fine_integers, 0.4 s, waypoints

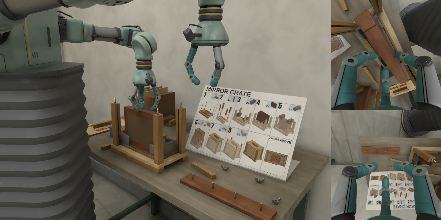R 596 -92 1160, 0 0 -100, -34 94 0, 41, tips 0 -28 146, 25 14 146, -25 14 147. L 387 186 1011, -3 -5 -100, -66 -75 5, 47, tips 0 32 146, 27 -16 146, -27 -16 147. Base. Camera 508 -770 1261, -4 96 -26, 100 4 -1
59621,-9215,116010,-5424,30906,16,4074,0,-2841,14638,2451,1426,14638,-2454,1418,14688,38654,18636,101079,28911,-10835,-167,4713,0,3224,14640,2682,-1633,14644,-2662,-1600,14657,0,0,0

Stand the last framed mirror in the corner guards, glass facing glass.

59615,-9270,116024,-5422,30903,10,4070,0,-2850,14636,2457,1440,14632,-2479,1444,14698,39212,25035,105274,30334,-6575,-181,4741,0,3234,14645,2658,-1628,14628,-2697,-1605,14668,-2,-7,-4
